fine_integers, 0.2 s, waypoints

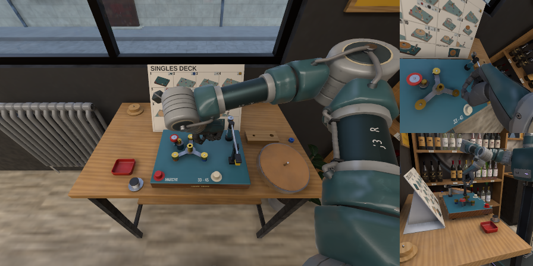R 465 -124 953, 3 5 -100, 54 -84 -2, 0, tips 17 40 120, 18 52 120, 6 43 72, -10 40 64, -21 39 58. Base. Camera 132 -24 1346, 68 -18 -71, -26 -97 0
46535,-12436,95285,-29816,-8648,-597,0,1679,4020,11999,1841,5196,12012,626,4348,7247,-993,4029,6416,-2117,3910,5772,0,0,0

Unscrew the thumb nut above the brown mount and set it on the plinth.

47877,-7548,93518,-30614,-6307,-309,1853,1515,2313,12452,1556,7085,12597,578,4346,7421,-995,4024,6547,-2106,3950,5936,-4,1,0
